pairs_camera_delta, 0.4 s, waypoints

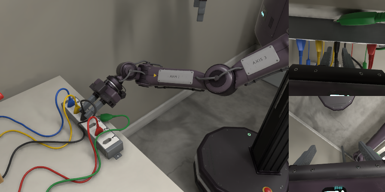R 193 -308 911, 0 74 67, -5 67 -74, 110. L -205 56 884, -68 70 -20, 67 49 -56, 26. Camera 703, 0 -74 -67

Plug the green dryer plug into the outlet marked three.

R: position x=+0 y=+0 z=+0 rotation rx=+0.0 ry=+0.0 rz=+0.1 | L: position x=+56 y=-51 z=+24 rotation rx=+17.1 ry=-19.6 rz=+5.0 grip=+5
